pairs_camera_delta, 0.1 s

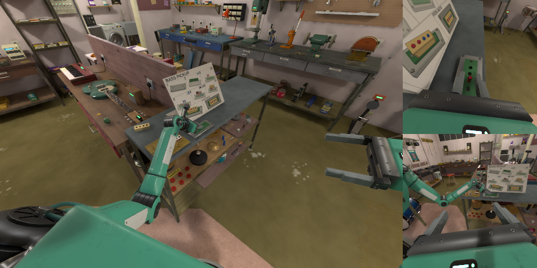R 330 49 374, -83 -13 54, 48 -66 58, 110. L -15 -51 877, 58 1 82, 72 47 -51, 26. Base. Camera 1445, 0 -74 -67

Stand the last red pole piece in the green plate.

R: position x=+0 y=+0 z=+1 | L: position x=-1 y=-11 z=-13 rotation rx=-0.1 ry=+0.0 rz=+0.1 | base forward=+0 left=+0 turn_left=+0.0
